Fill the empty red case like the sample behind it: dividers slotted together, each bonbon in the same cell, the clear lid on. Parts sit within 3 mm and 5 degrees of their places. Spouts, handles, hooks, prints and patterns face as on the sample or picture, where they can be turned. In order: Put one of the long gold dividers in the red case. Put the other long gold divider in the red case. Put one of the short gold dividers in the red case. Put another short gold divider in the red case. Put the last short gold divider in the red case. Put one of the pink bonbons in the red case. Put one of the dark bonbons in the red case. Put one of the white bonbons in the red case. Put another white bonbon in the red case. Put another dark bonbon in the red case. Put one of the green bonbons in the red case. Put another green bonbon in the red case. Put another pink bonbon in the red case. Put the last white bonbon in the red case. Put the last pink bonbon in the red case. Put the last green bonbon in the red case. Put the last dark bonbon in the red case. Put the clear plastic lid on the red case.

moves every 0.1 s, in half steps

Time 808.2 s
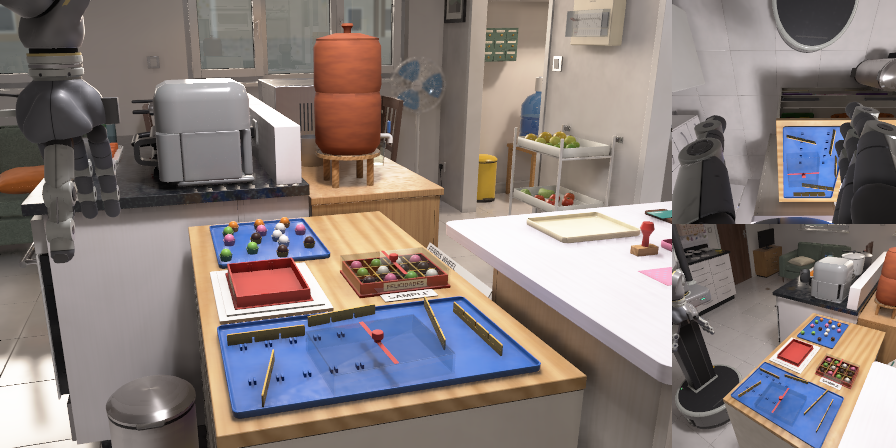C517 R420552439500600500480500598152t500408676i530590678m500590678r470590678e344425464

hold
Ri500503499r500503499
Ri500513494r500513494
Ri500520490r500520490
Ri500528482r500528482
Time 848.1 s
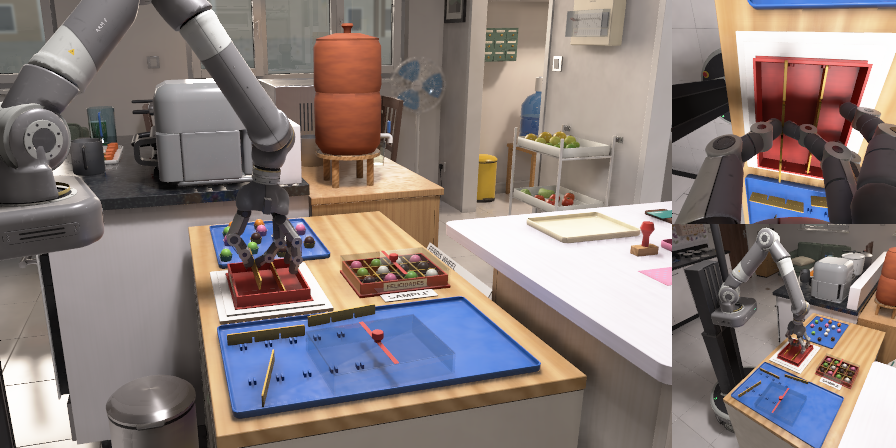C517 R458613572483599498595517525000t500487675i530582675m500508675r470582675e409466574

Rt500508500i500511496r500511496
Rt500509499i500511496m500490495r500511496
hold
hold
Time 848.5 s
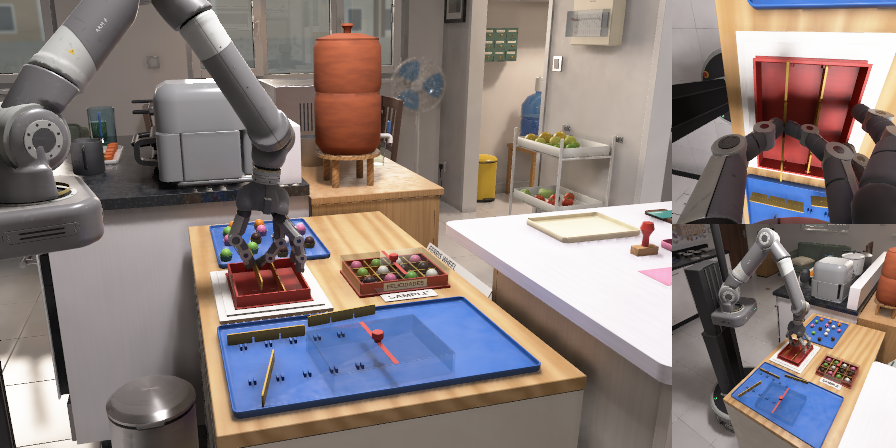C517 R458613572483599498595517525000t500489677i530595671m500510676r470595671e409466574

hold
Rt500500497i500496503m500492497r500496503
Rt500497497i500498502m500491496r500498502
Rt500496497i500505499r500505499
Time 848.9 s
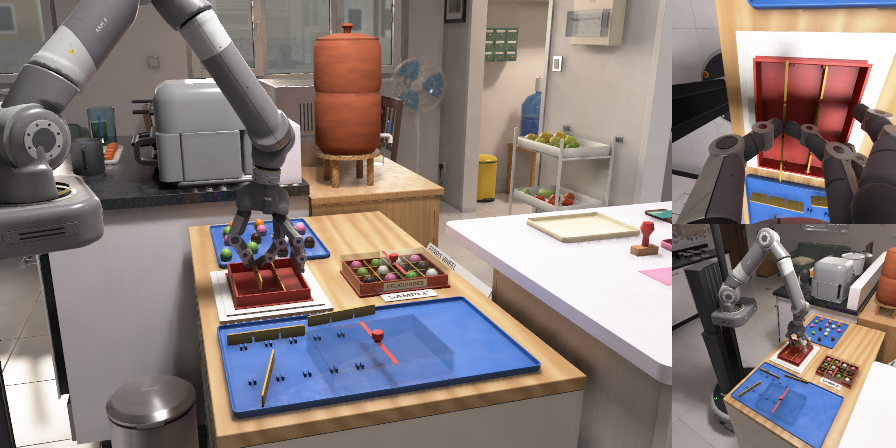C517 R458613572483599498595517525000t500487676i530594672m500509676r470594672e409466574

Rt500499496i500508497m500490495r500508497
Rt500504496i500508497m500491496r500508497
Rt500510496i500506497m500491496r500506497
Rt500512497i500505498m500492497r500505498
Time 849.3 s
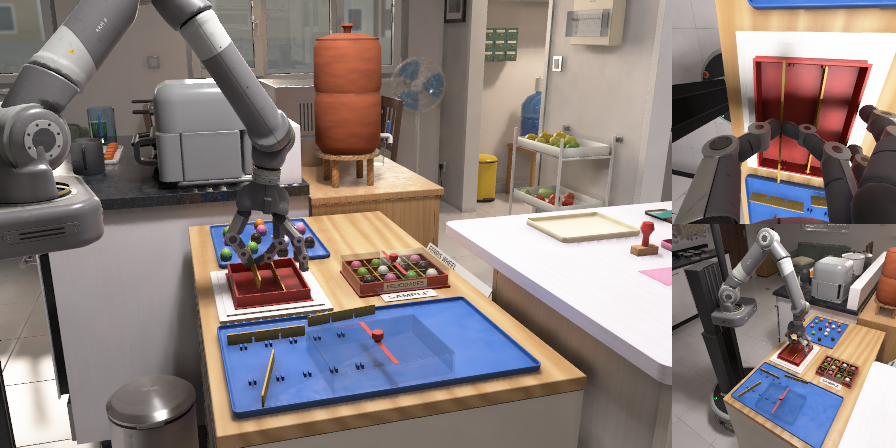C517 R458613572483599498595517525000t500485674i530603669m500506674r470603669e409466574

Ri500505498m500493498r500505498
hold
hold
hold
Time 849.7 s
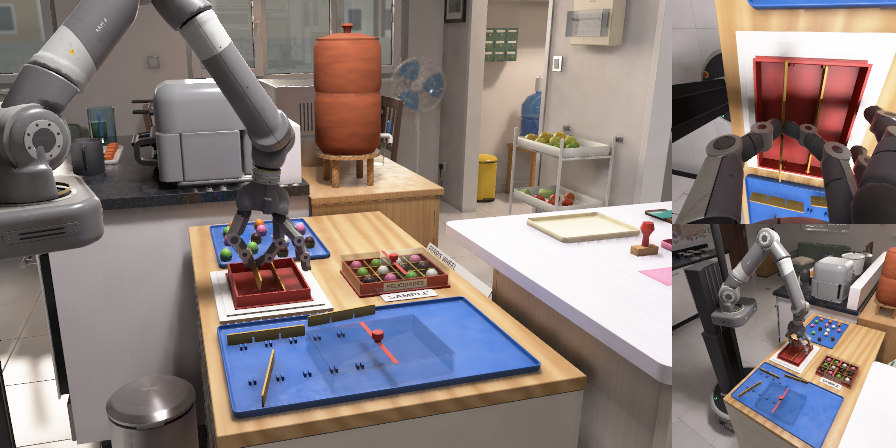C517 R458613572483599498595517525000t500487675i530608667m500508675r470608667e409466574

Ri500497503m500494497r500497503
Ri500504498m500491496r500504498
hold
Ri500507496r500507496
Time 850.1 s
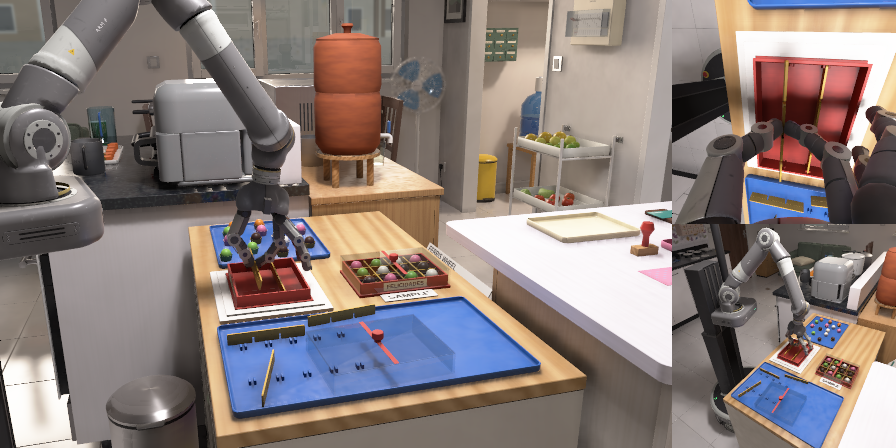C517 R458613572483599498595517525000t500487674i530610666m500509676r470610666e409466574

hold
Ri500504498r500504498
Ri500504498r500504498
Ri500504498r500504498
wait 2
R502504501499500502500
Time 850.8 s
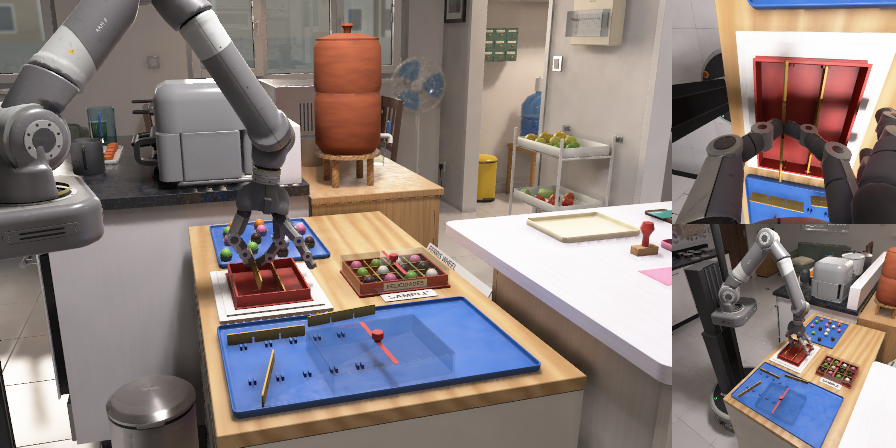C517 R458613572483599498595517525000t500487674i530618662m500509676r470618662e409466574

R504508502498500504500
R504510502
R501510498
R500506496
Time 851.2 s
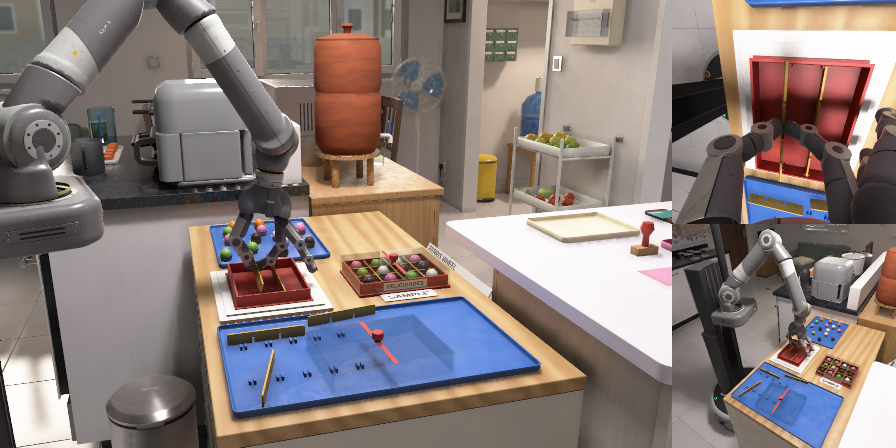C517 R458615573482598497595518525000t500487674i530618662m500509676r470618662e411468575

R501504494
R501506498498500499500
R501508503496500498500
R503506504496500498500
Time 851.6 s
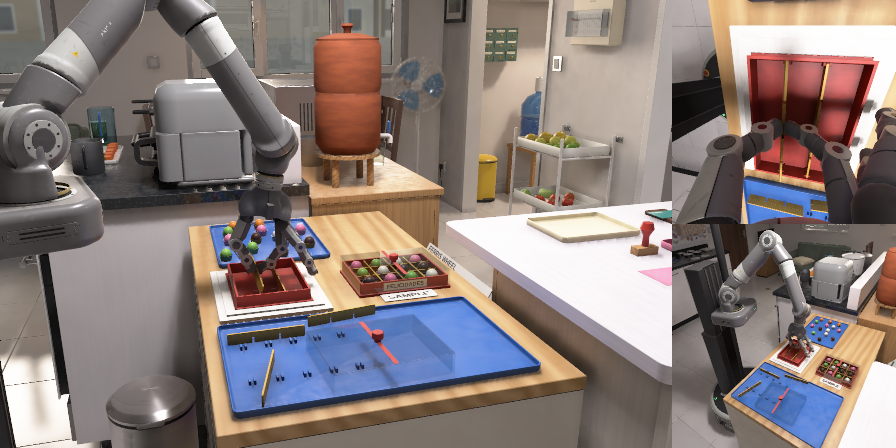C517 R459616572482598497595518524000t500487674i530618662m500509676r470618662e411469576

R504504502499498497500
R500502500502498487500
R494502499505500478500
R487502498508500471500
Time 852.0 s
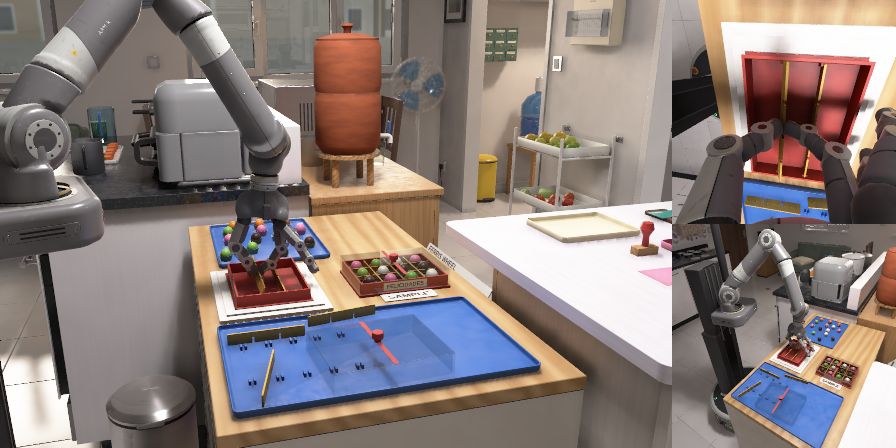C517 R459617572489599497596512525000t500487674i530618662m500509676r470618662e408467575

R487506498509500469500
R492510498506500480500
R496516500502500492500
R500516500
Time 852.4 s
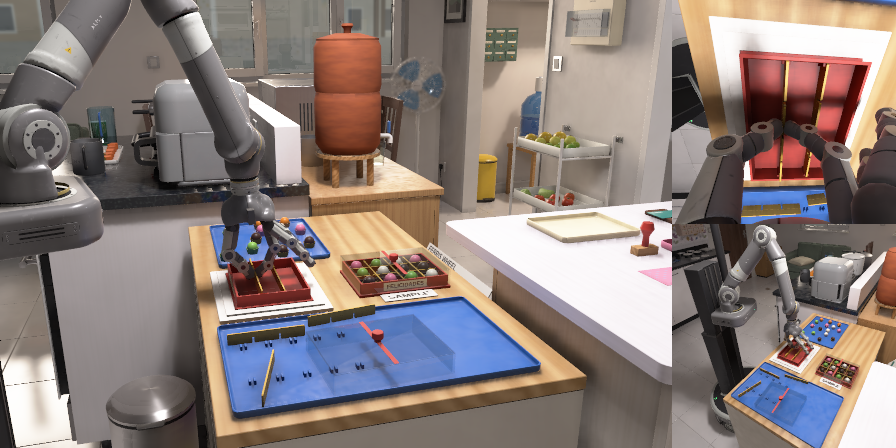C517 R457619572506600501597493525000t500487674i530618662m500509676r470618662e407463570

R500514500
hold
hold
hold
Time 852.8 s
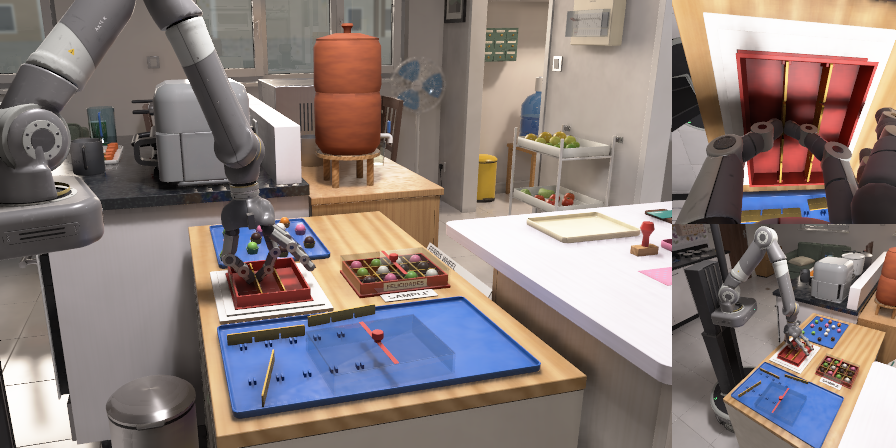C517 R457621572506600502597493525000t500487674i530618662m500509676r470618662e408463571

Rt500506497i500504497m500496498r500504497
Rt500502499i500501499m500499499r500501499
Rt500499500i500499500m500501500r500499500
R501498498t500498500m500501500
Rt500496500i500499501m500503500r500499501
Rt500495500m500504500
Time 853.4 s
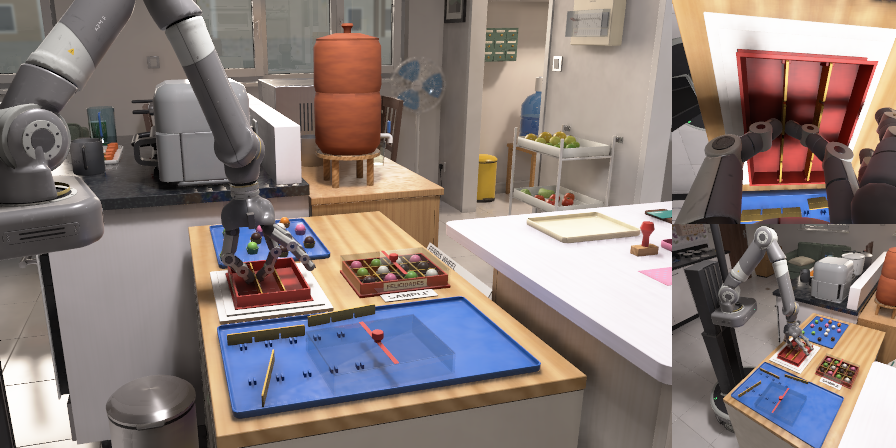C517 R457621572506600502597493525003t500485675i530618661m500511676r470618661e408463570

R499500502t500494501i500503498m500507501r500503498
Rt500495501i500504497m500507502r500504497
R500500500t500496501i500505496r500505496
Rm500503501
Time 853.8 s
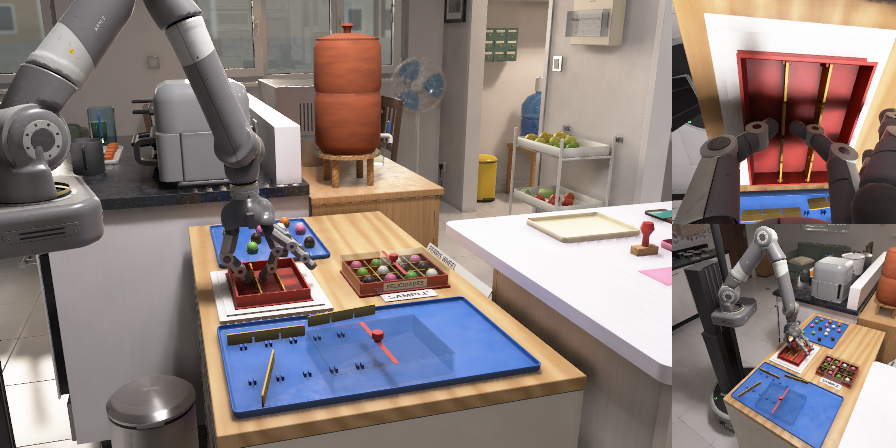C517 R457621572506600502597493525015t500480675i530622659m500518677r470622659e408463570

Rm500502501
Ri500501499r500501499
R500498500t500499500i500501499r500501499
R500496500
R500492500
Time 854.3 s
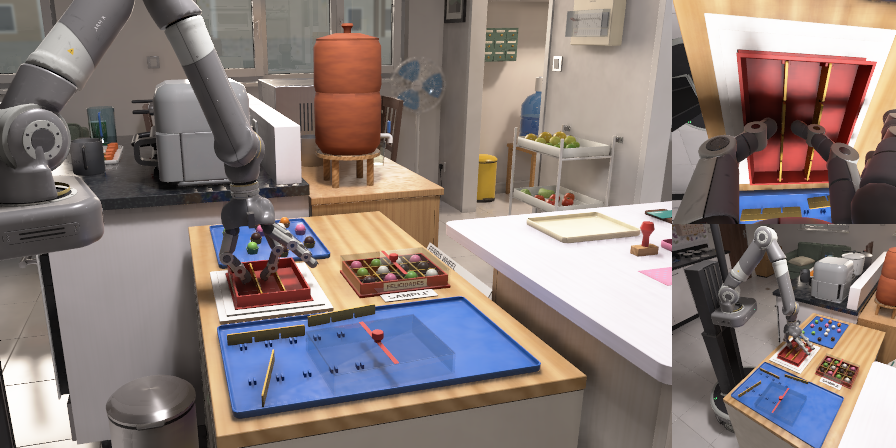C517 R457620572506600502597493525018t500478676i530624657m500520678r470624657e408463570

R500488500
R500482496
R504478471500502500500
R509478442e500484473
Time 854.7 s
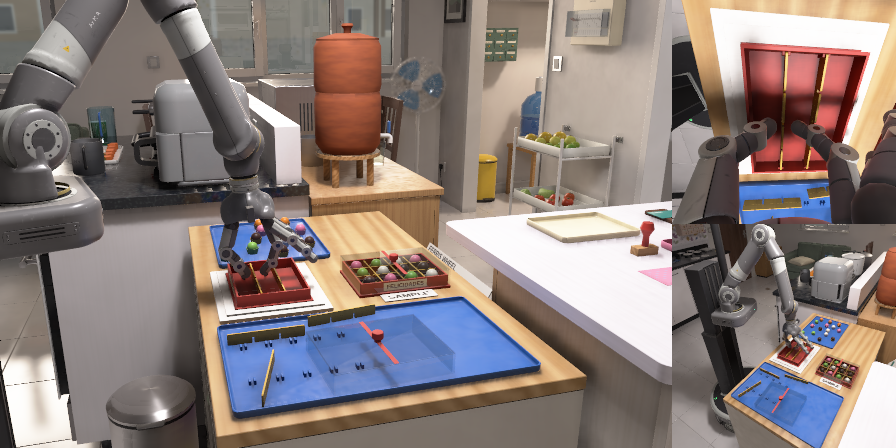C517 R458616570507600502597493525019t500478676i530624657m500520678r470624657e406461568

R514484415500506500500
R517490401500508500500
R517496396500510500500
R518498395500510500500
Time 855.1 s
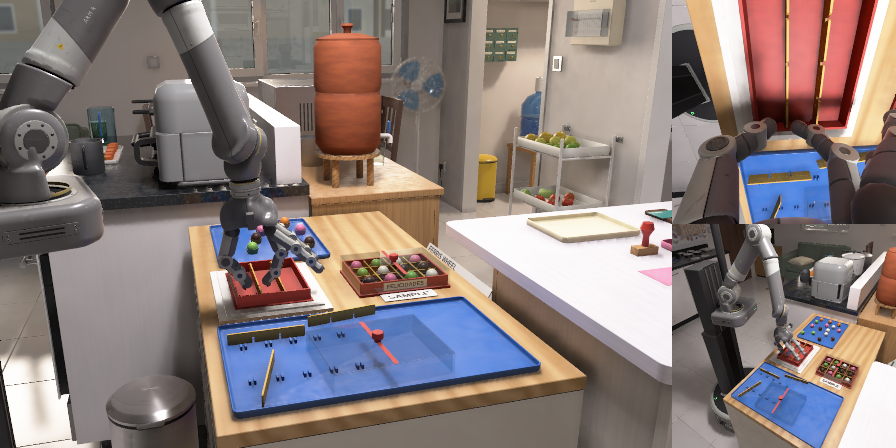C517 R461614549507600502598493519019t500478676i530624657m500520678r470624657e411458557

R518498395499508497500
R518498395499508497500
R517500396498510499500
R519500397498510499500
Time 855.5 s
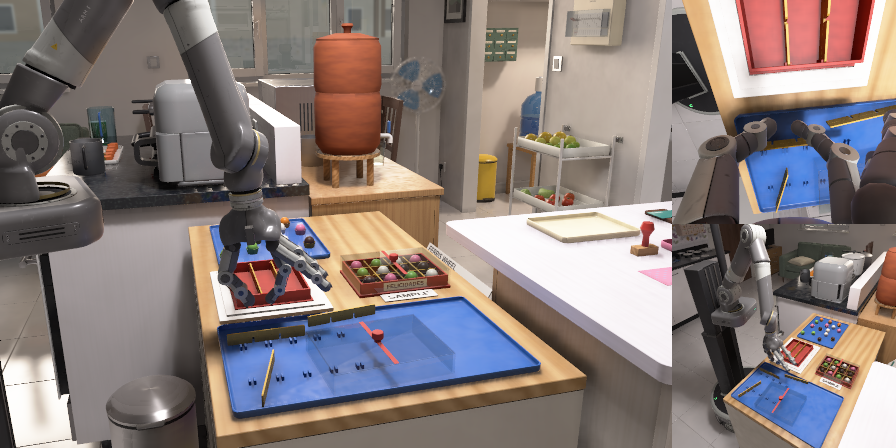C517 R466614523508600501599492512019t500478676i530624657m500520678r470624657e417457544

R519500397499510497500
R516500394501510498500e528510449
R517502392500510500500e529514452
R520502396498508499500e526514448
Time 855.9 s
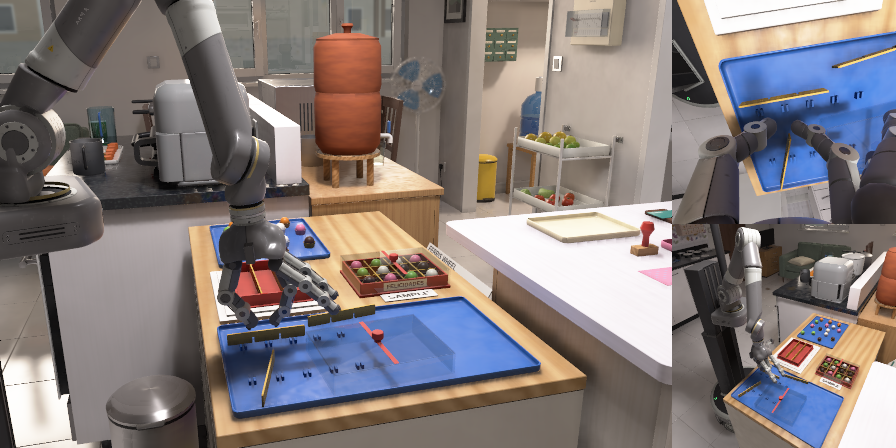C517 R470614500509600501600491504019t500478676i530624657m500520678r470624657e424460532

R517502396499508497500e526516450
R516504398499508497500e526518450
R516508407499508497500
R512510423
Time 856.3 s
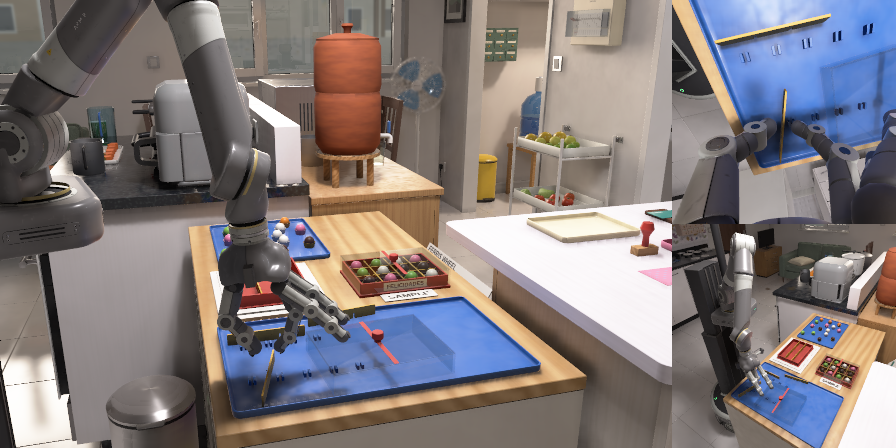C517 R473615479510599500599490499019t500478676i530624657m500520678r470624657e429464521

R507506456498502499500
R502500487
hold
hold
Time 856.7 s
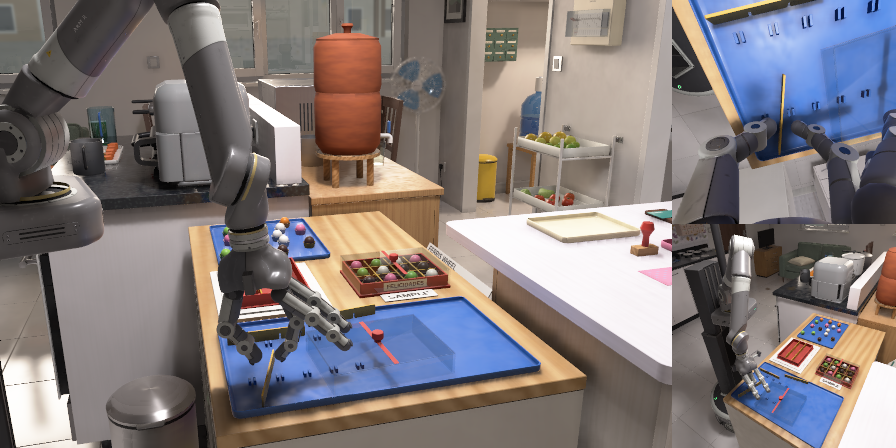C517 R474616475511599500599489499019t500478676i530624657m500520678r470624657e431465518

Rt500504500m500496500
Rt500504499i500499501m500493498r500499501
Rt500502500i500501500m500497500r500501500
R500500500t500505498i500498502m500492497r500498502
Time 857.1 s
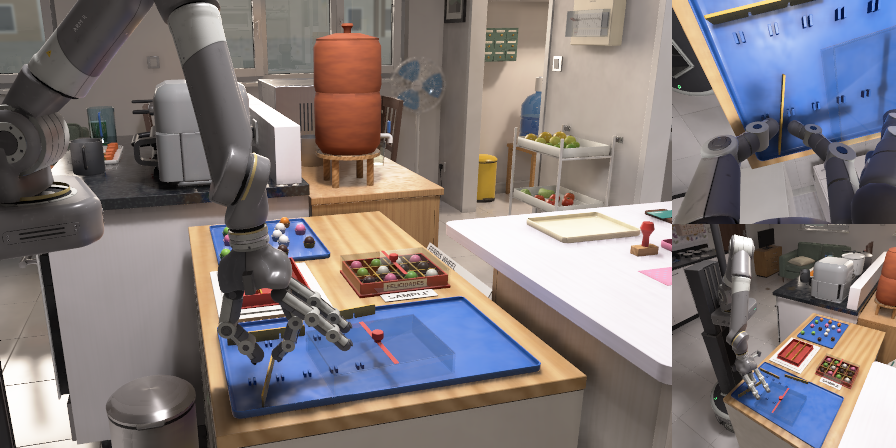C517 R474616475511599500599489499011t500481675i530625657m500515677r470625657e431465518

R501504498t500511496i500494505m500484493r500494505
R500518496500502500500t500501500i500499500m500497499r500499500
R499534493t500498502i500502498m500507503r500502498
R501534494500502500500m500510504
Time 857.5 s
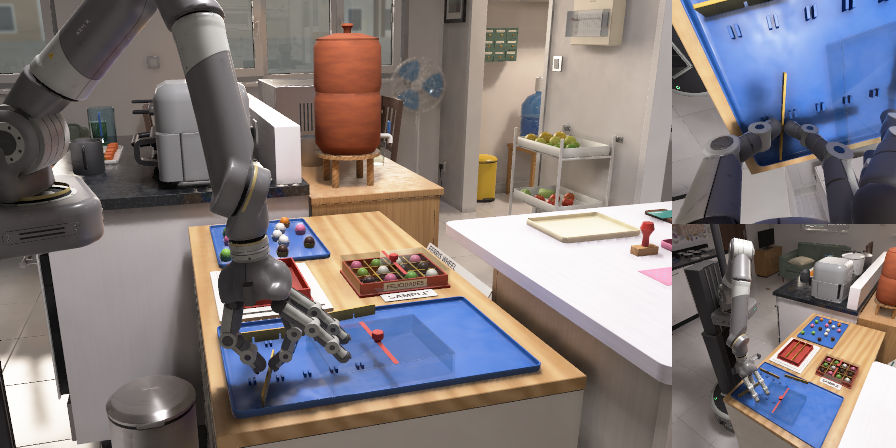C517 R474621474510599499599490498006t500484675i530623658m500512677r470623658e433467516

R501526498
hold
R497504501
Rt500497501
Rt500496501
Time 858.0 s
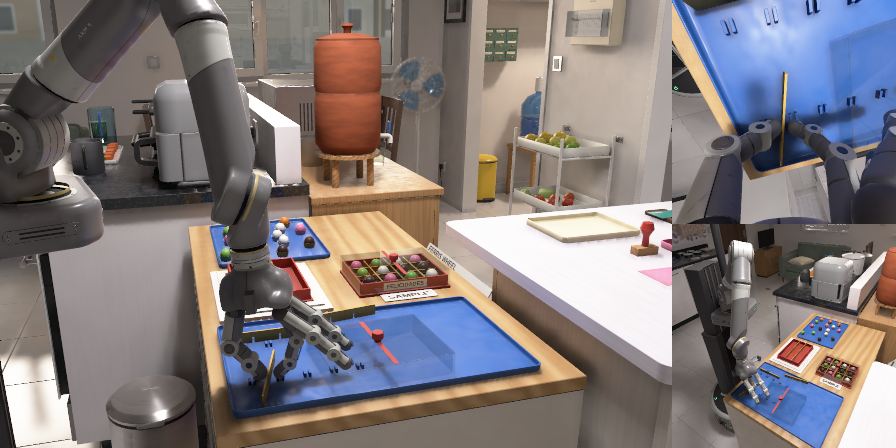C517 R474623474511599499599489497008t500484675i530625657m500516678r470625657e435469514

Rt500499501m500490497
Rt500509500
R497502501t500508501m500489496
Rt500509499m500489495
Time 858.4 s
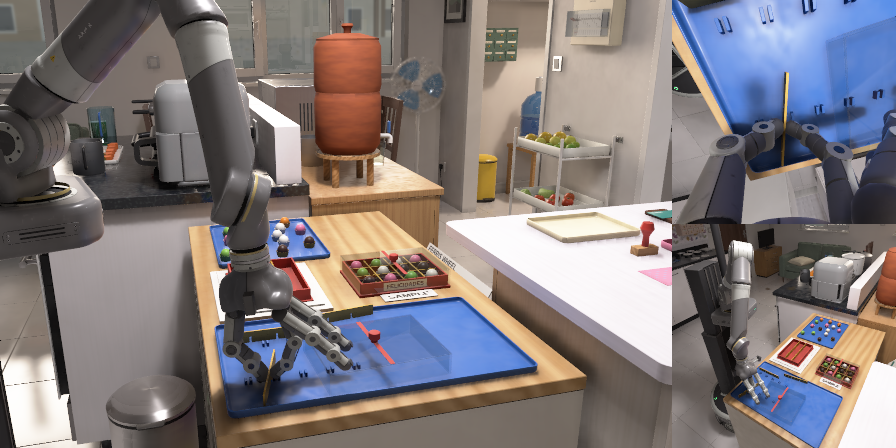C517 R474623474511599499599489497000t500488676i530625657m500511676r470625657e435469514

Rt500508498m500489495
Rt500508496
Rt500508495
Rt500508494
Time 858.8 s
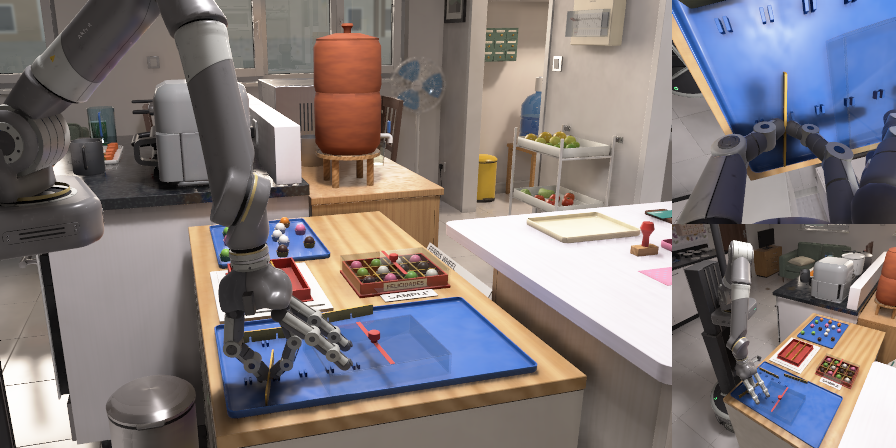C517 R474623474511599499599489497000t500490676i530625657m500511676r470625657e435469514

Rt500507493
Rt500506494
hold
hold
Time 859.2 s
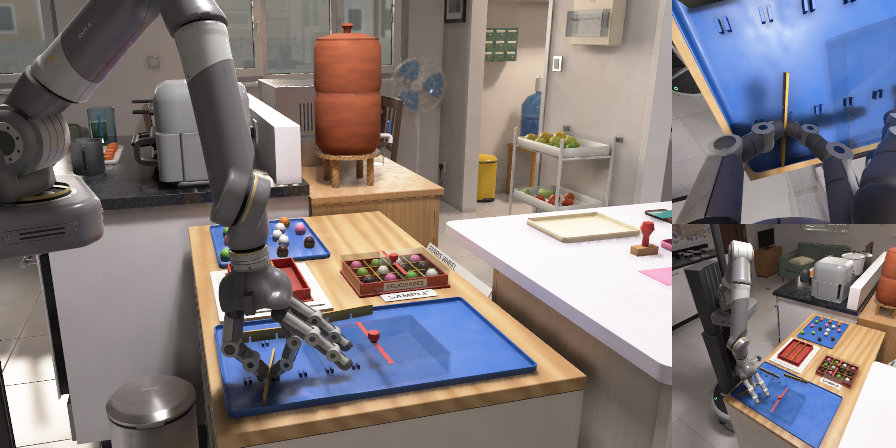C517 R474623474511599499599489497000t500489673i530625657m500510676r470625657e435469514

hold
R499472515500496500500
R497446532502490501500
R494448551502478501500
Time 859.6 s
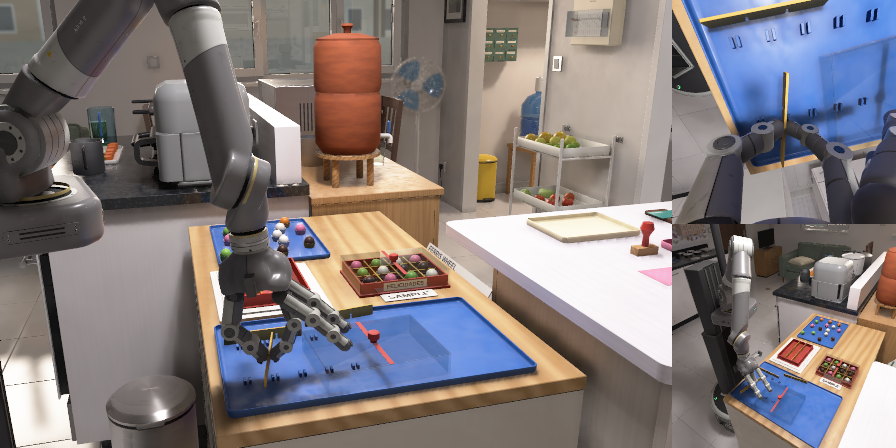C517 R473616479511599501599489503000t500489673i530625657m500510676r470625657e431465517

R490466564500468500500
R493480571499464502500
R492484572501462503500
R490488571502462501500
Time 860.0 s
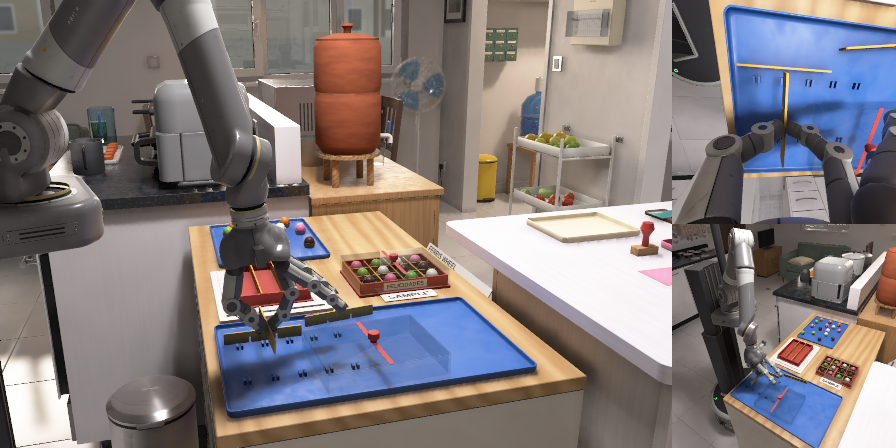C517 R471611494509600503595490530000t500489673i530625657m500510676r470625657e424459523

R490492571502462501500e481488524
R490494571501462503500
R493496575501462503500
R492496572502464501500
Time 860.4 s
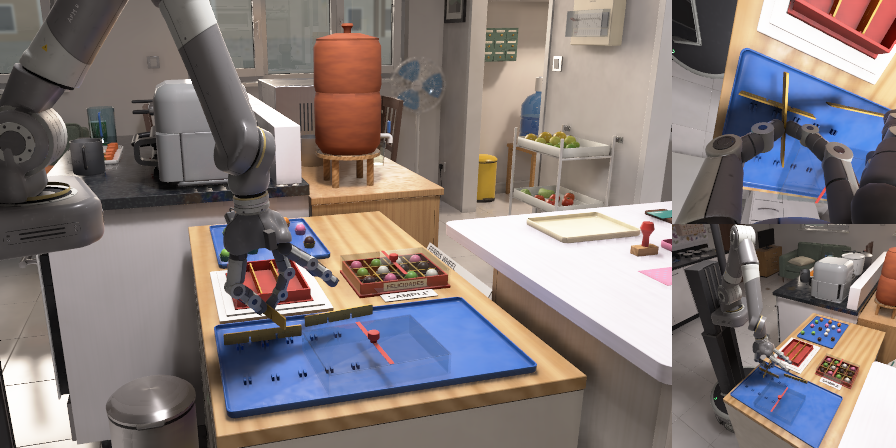C517 R470610509507600506584491553000t500489673i530625657m500510676r470625657e420457528

R491498570502464501500
R492498572501462503500
R492498572501462503500
R492498572502462501500
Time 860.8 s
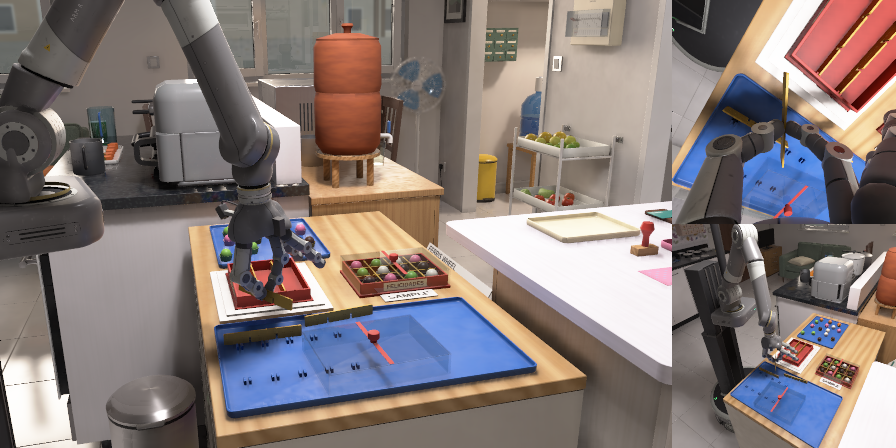C517 R467610526504600508563491577000t500489673i530625657m500510676r470625657e417455533

R490500571502464501500
R490500571502464501500
R491500574501462503500
R492500572499462502500
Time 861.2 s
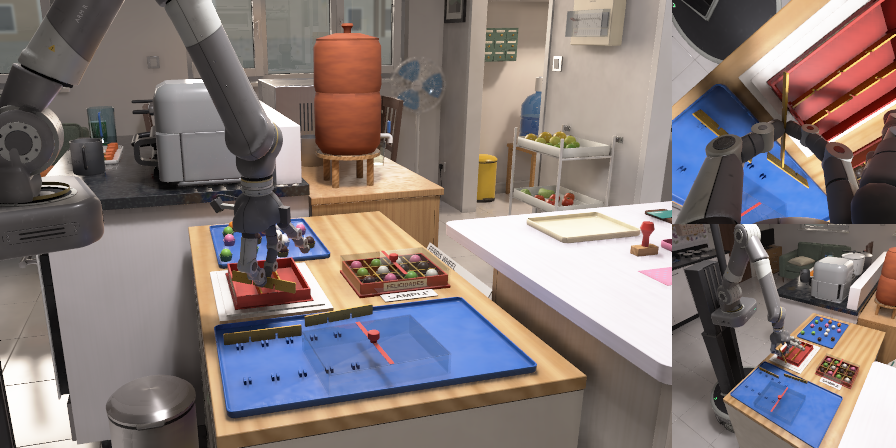C517 R466610540500600509541492591000t500489673i530625657m500510676r470625657e416455537

R492502572500464500500
R491502574502464501500
R492502572502462501500e499506533
R492502572500462500500e498506535
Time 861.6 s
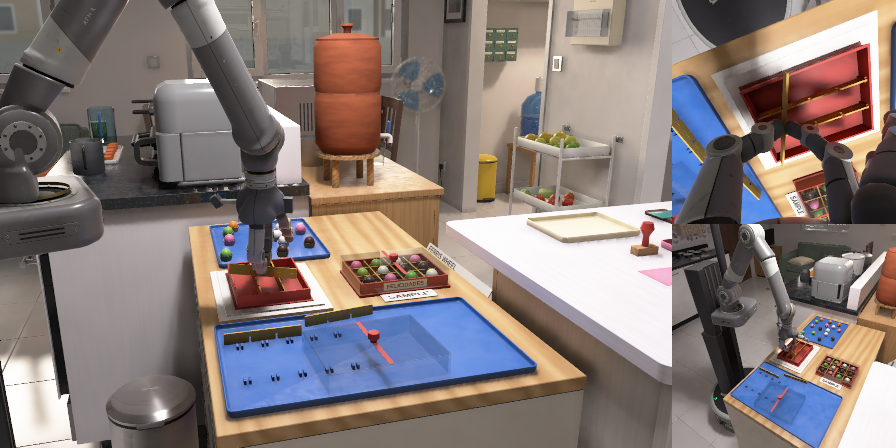C517 R464610558497600509510492599000t500489673i530625657m500510676r470625657e415456544

R491502574499462502500
R490502571499462502500
R492504572502464501500
R491510574502472501500
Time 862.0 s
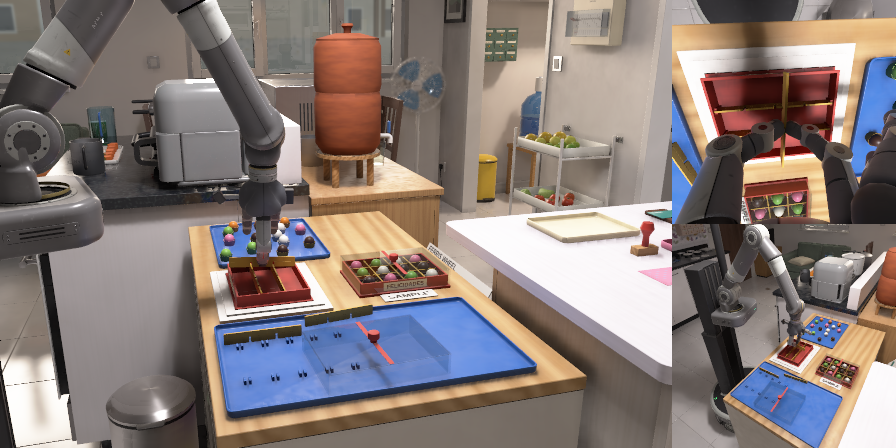C517 R461611575494600507483492598000t500489673i530625657m500510676r470625657e416458550

R491516570500480500500
R494512542500488500500
R497502514
hold
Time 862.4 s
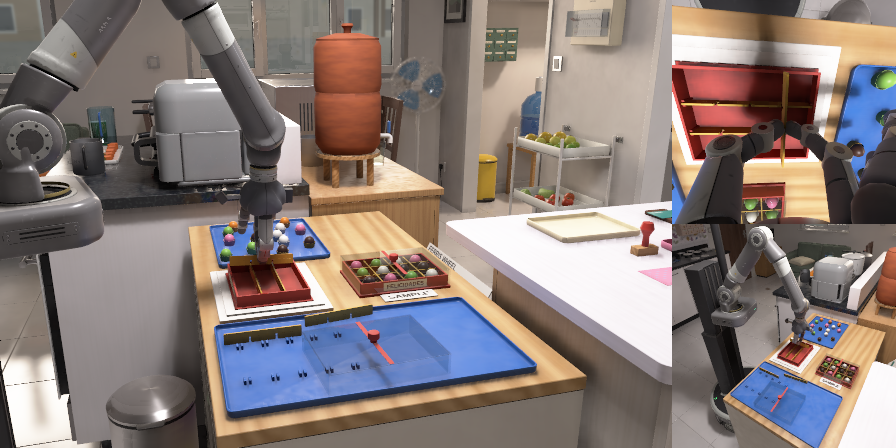C517 R460613582493600506475493597000t500489673i530625657m500510676r470625657e417461555

hold
R502506496510502503500
R503510495520504506500
R504510493516502504500
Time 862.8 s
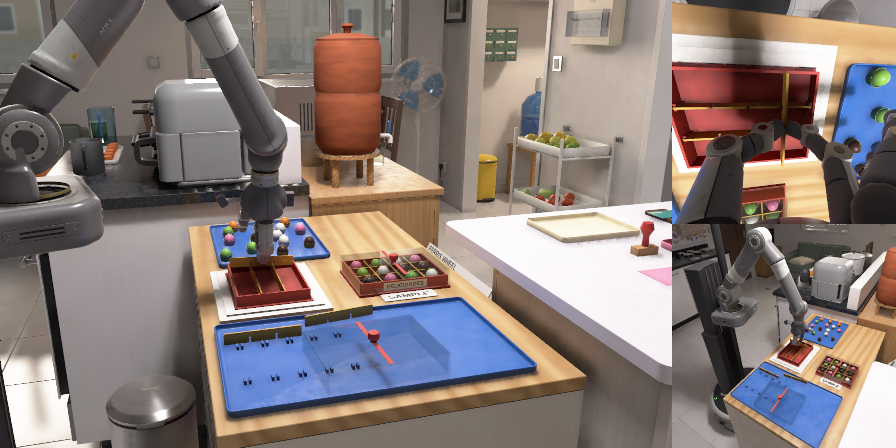C517 R461614582491599515477484596000t500489673i530625657m500510676r470625657e420461550

R504510497
R503508504
R507504504
R505504498501500498500
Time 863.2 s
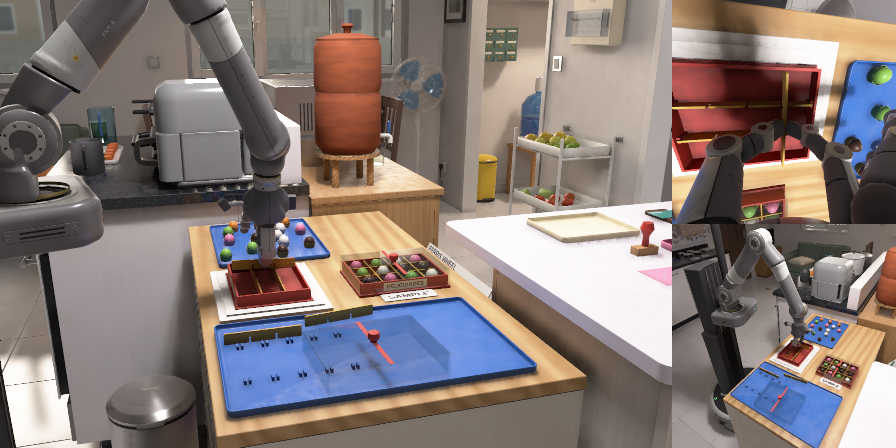C517 R461616582491598516477482596000t500489673i530625657m500510676r470625657e423462549

R501506498500500496500
R500510500501502494500
R500512500501502494500
R501516498501500494500
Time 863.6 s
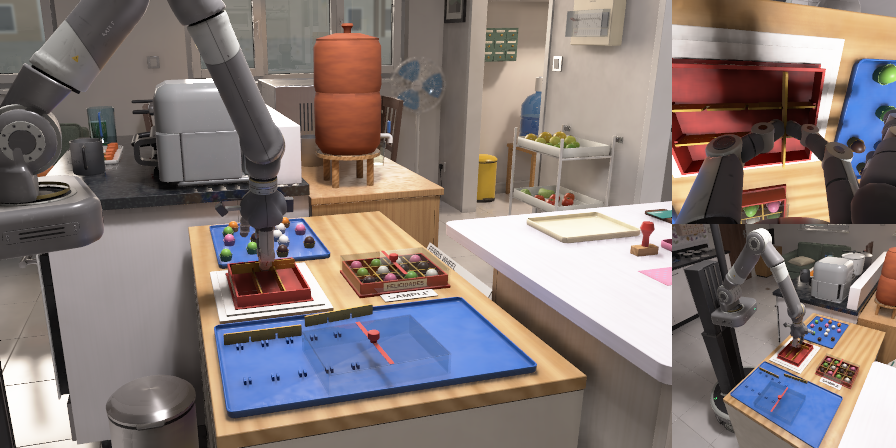C517 R461618582495599516477483596000t500489672i530625657m500510676r470625657e423463548

R501518498
R501520498
R503520499
R502512501
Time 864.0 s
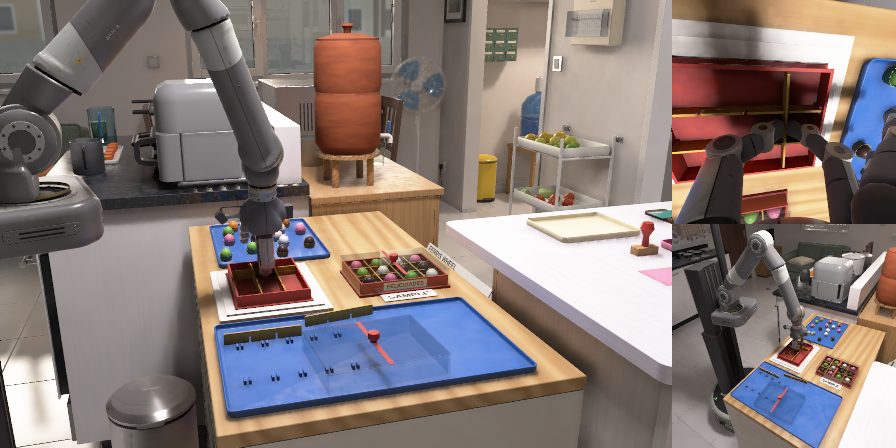C517 R461621582496599517476483596000t500490672i530625657m500511676r470625657e426465548

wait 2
Rt500500502m500496499
Rt500501500m500499500
Rt500499500m500501500
Rt500499499m500502500
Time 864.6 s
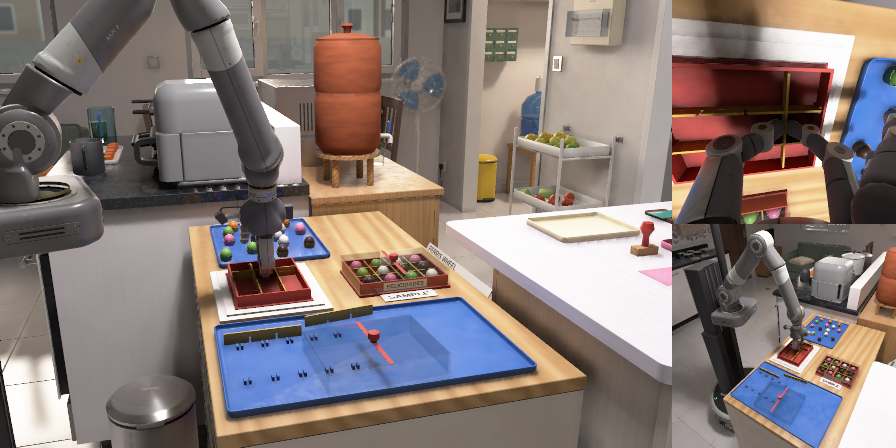C517 R461622582496599517476483596001t500488673i530625657m500512677r470625657e426465549

hold
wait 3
R500498500
hold
R498496499
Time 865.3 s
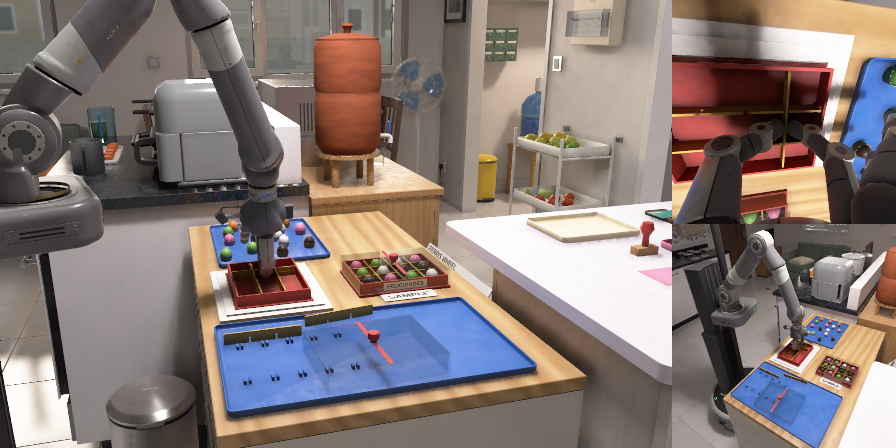C517 R461621582496599517476483596002t500487672i530625657m500513676r470625657e426465549

R498494499
R500490500
R500486500
R500478487
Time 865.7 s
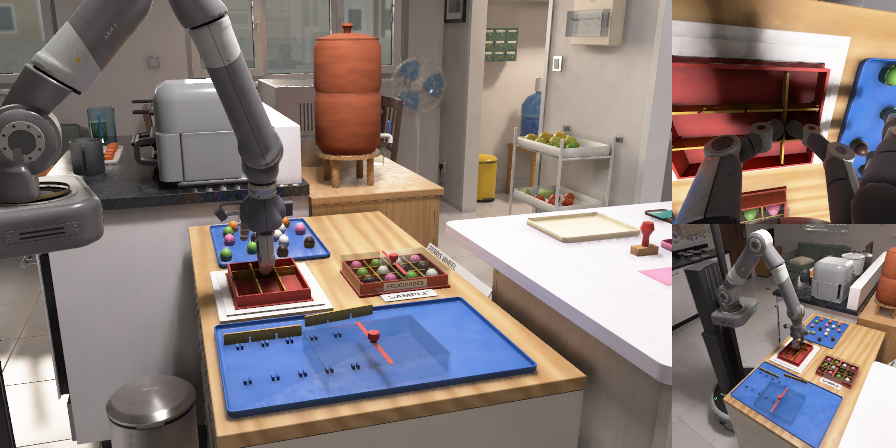C517 R461619582496599517476483596002t500487672i530625657m500513676r470625657e424463548

R504470462t500497501m500502500
R508470432t500495502m500504501
R510480411497500501500t500494503e487482460
R511490400496500500500t500495502m500503501e493488461
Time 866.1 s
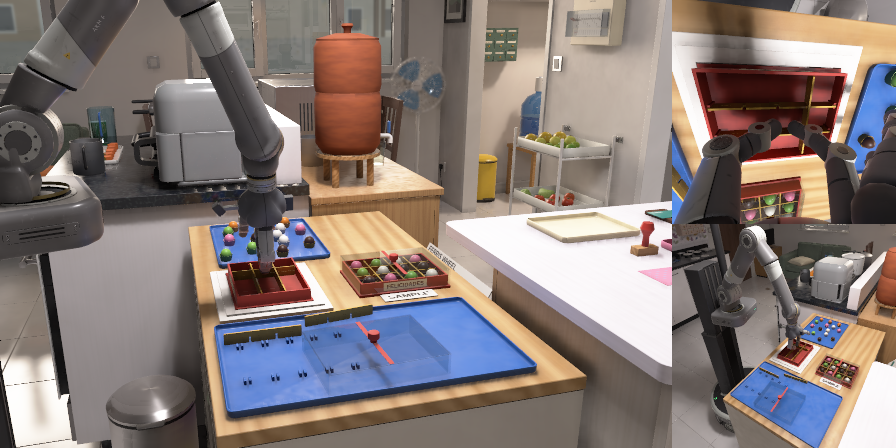C517 R463614568496599516476484596009t500484674i530625657m500516677r470625657e421459540

R512494398t500496502m500502501e500492457
R514498395496498500500
R511500395t500498501
R510500397496500500500m500501500
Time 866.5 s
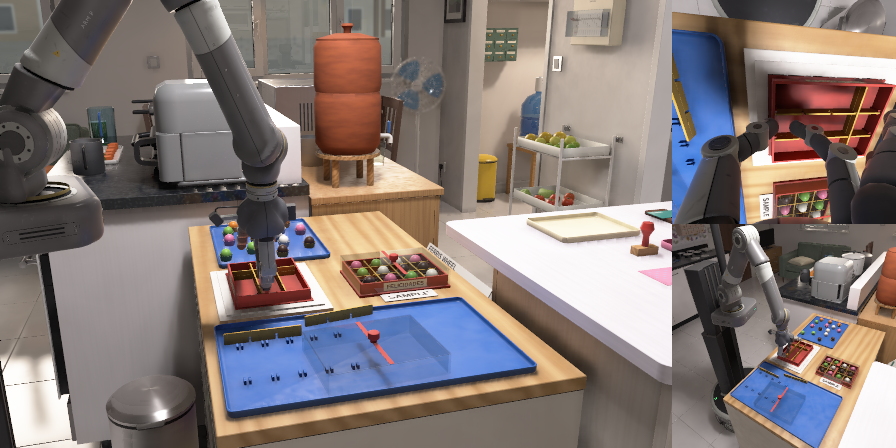C517 R465613546496599514475486596014t500481676i530625657m500518678r470625657e421457530

R513500396
R513502396496500498500
R513506396496500500500
R509510403496500500500
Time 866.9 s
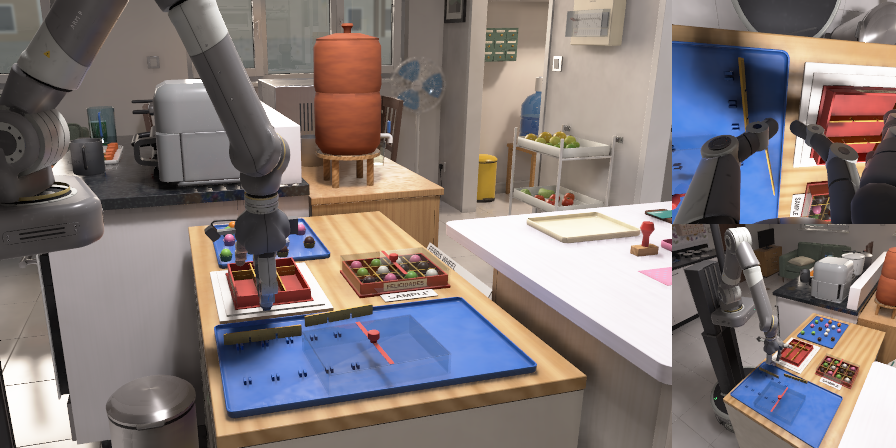C517 R468613523497599512475488596015t500480676i530625657m500518678r470625657e422458520

R509516417
R507516443
R502508474498500499500
hold
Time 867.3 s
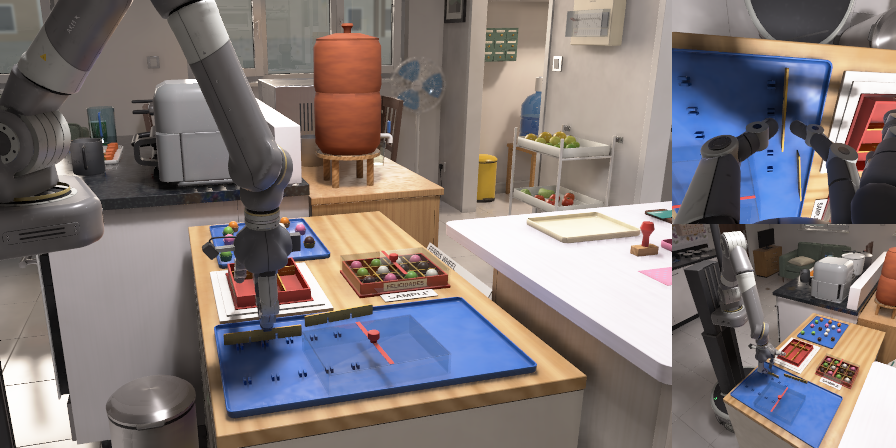C517 R469616510497599511475489596015t500480676i530625657m500518678r470625657e425461513

hold
hold
R495518504t500502499i500500501m500497499r500500501
R492534507t500506498i500496504m500490497r500496504
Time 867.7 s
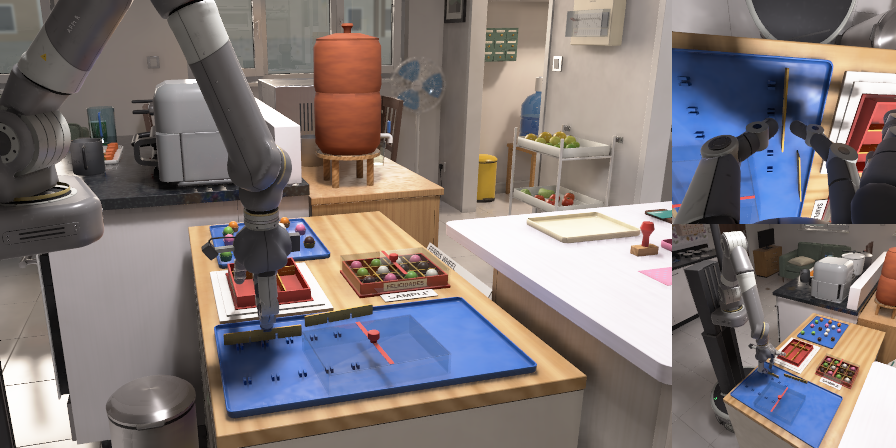C517 R469618510497599510475489596014t500480676i530625656m500518678r470625656e426461513

R495536506t500502499i500499501m500496499r500499501
R497526501t500507498i500495504m500490497r500495504
R498514499t500498501i500502498m500504502r500502498
hold
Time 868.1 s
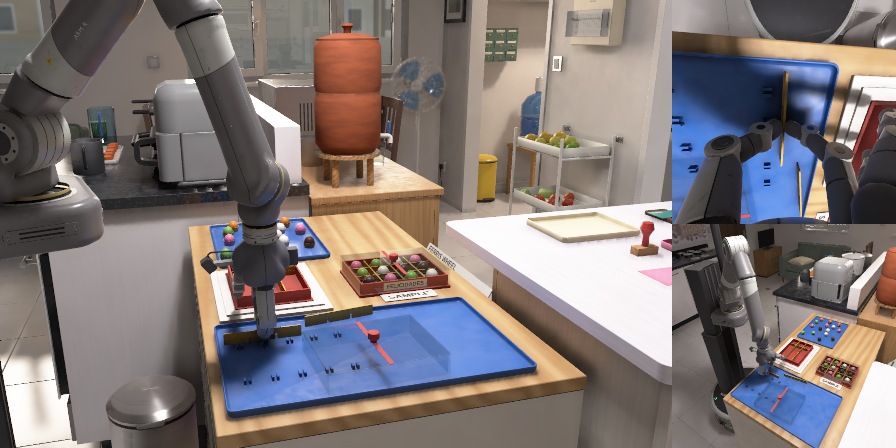C517 R468623511497599510475489596001t500486673i530621660m500511676r470621660e430465512

R500502500500502500500t500493503m500507502
Rt500492504m500503501
Rt500492504
Rt500497502m500490496
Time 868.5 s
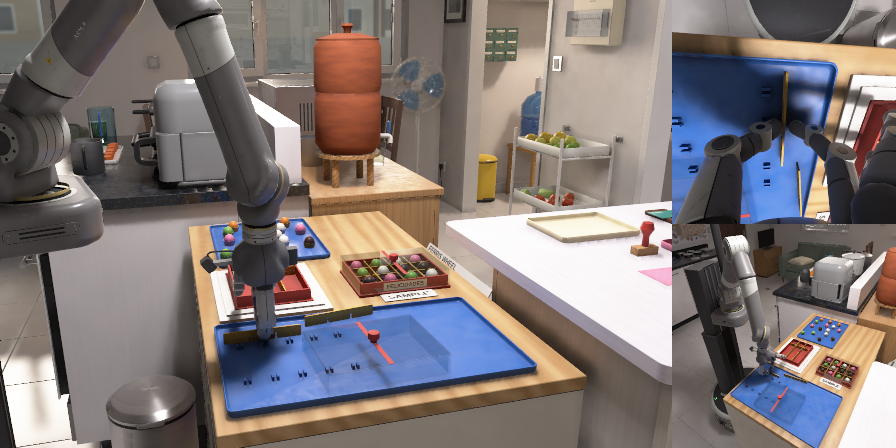C517 R468623511497599510476490596008t500486674i530624657m500517678r470624657e429464512

R500504496t500506501m500489496
Rt500507502m500490497
Rt500507502m500491497
Rt500507501m500490496
